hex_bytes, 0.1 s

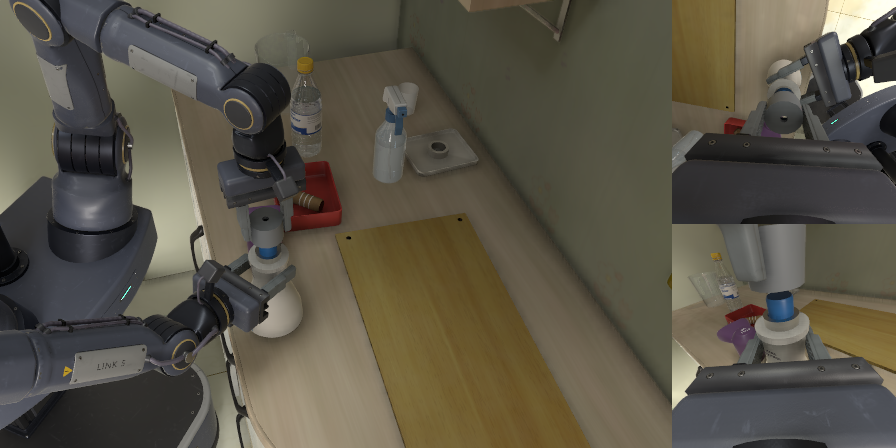R -86 798 699, 59 16 79, 80 0 -60, 53. L -91 707 693, 0 100 0, -93 0 -36, 49. Base. Camera 918, 1 71 70, 100 -2 0

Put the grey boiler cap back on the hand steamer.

8008008008008008009A58057FD81E800800800A36800800800
